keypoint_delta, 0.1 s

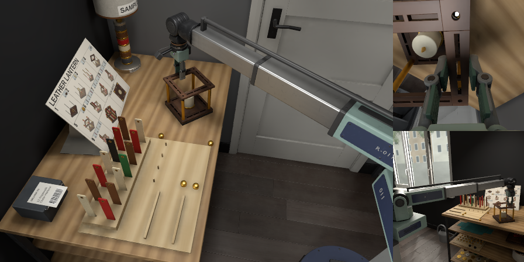R -63 763 1033, 0 100 0, -53 0 85, 27. Base. Camera 917, 1 74 68, 100 -1 0

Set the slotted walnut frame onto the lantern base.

R497505500494499510506499491 B500500500
